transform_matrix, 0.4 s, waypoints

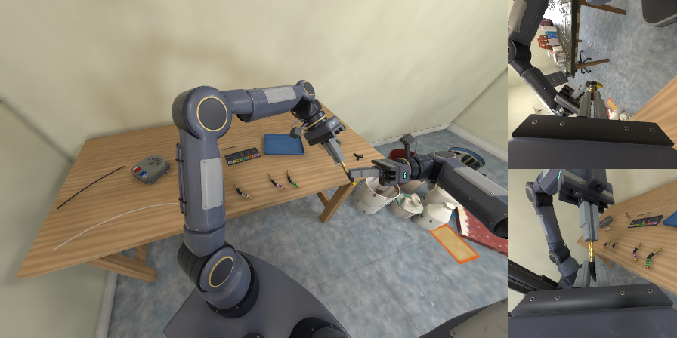R 489 -22 250, -49 85 -22, 78 30 -56, 12. L 491 35 282, -14 -78 -61, 30 55 -78, 5. Camera 38 44 656, 54 37 -76, 56 -83 0
right matrix: 0.405 0.775 -0.485 0.489 0.439 0.301 0.846 -0.022 0.802 -0.556 -0.219 0.250; gripper: 0.012
left matrix: -0.944 0.298 -0.139 0.491 0.289 0.550 -0.784 0.035 -0.157 -0.780 -0.605 0.282; gripper: 0.005

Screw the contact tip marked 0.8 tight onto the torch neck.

right matrix: 0.404 0.775 -0.486 0.489 0.440 0.301 0.846 -0.022 0.802 -0.556 -0.219 0.250; gripper: 0.000
left matrix: -0.401 0.906 -0.137 0.490 0.605 0.149 -0.782 0.035 -0.688 -0.397 -0.608 0.282; gripper: 0.000
